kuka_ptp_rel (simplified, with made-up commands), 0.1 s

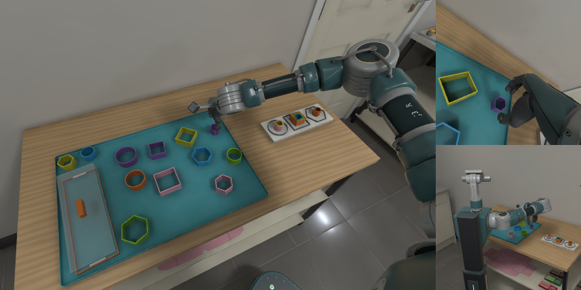R joints 96 48 -117 89 54 -64 93, 641 -285 886, 1 -1 -100, 81 -59 1, 54, tips 15 12 124, 24 81 125, 7 81 125, -10 40 66, -21 39 60. Torso joints 683. Base. Camera 289 151 1493, 36 -47 -80, -77 -64 3

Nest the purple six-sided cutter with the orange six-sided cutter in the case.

PTP_REL {A1 -0.37, A2 -0.13, A3 -0.01, A4 -0.29, A5 -0.21, A6 0.27, A7 0.13}
GRIP(52.6)
SET_thumb({thumb_x -0.1, thumb_y 0.9, thumb_z 0.0})
SET_middle({middle_x 0.0, middle_y -1.1, middle_z 0.1})
